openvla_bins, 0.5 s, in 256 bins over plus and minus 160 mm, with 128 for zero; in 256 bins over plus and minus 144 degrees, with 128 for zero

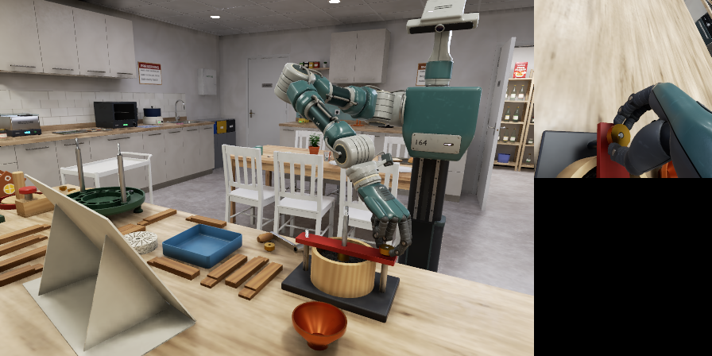R 263 149 729, -1 97 25, 56 22 -80, 23, tips 15 28 124, 23 65 124, 7 66 124, -10 43 56, -22 42 51. Base. Camera 447, 1 -97 -24

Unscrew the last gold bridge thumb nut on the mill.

128 127 128 128 96 119 21 127 123 131 128 129 129 127 130 129 128 128 128 128 128 128 128 128 128
